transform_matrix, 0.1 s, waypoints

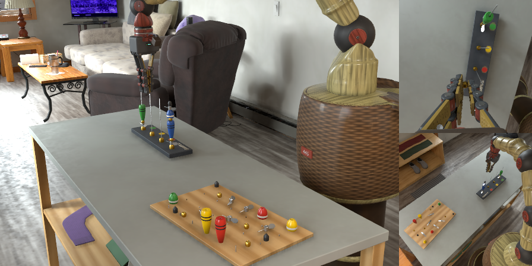R 637 -342 227, 0 1 -100, -96 -27 0, 9. Base. Camera 1149 1339 628, -37 -88 -31, -92 39 -3
matrix: 0.275 -0.961 -0.002 0.637 -0.961 -0.275 0.007 -0.342 -0.008 -0.001 -1.000 0.227; gripper: 0.009
base: 0.000 0.000 0.000

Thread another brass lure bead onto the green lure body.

matrix: 0.295 -0.955 -0.005 0.626 -0.955 -0.295 0.000 -0.417 -0.001 0.004 -1.000 0.226; gripper: 0.000
